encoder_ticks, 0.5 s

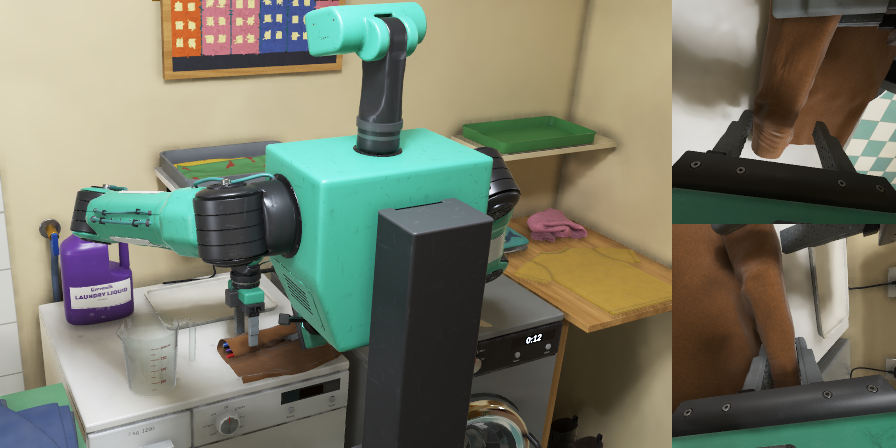R joints 38 33 -94 112 -21 -73 7, 494 -70 32, 81 13 -57, 57 -1 82, 27. L joints 75 19 -111 94 80 -69 -13, 491 40 47, -12 3 -99, -99 2 12, 71. Torso joints 803. Base. Camera -1005 691 991, 80 -47 -38, -49 -87 5
2478,2429,984,3319,1814,1222,2132,27,2906,2265,789,3116,2959,1259,1900,71,803,0,0,2048

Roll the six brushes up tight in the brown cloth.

2477,2427,984,3316,1814,1223,2133,26,2901,2268,763,3157,2843,1287,1985,71,803,0,0,2048
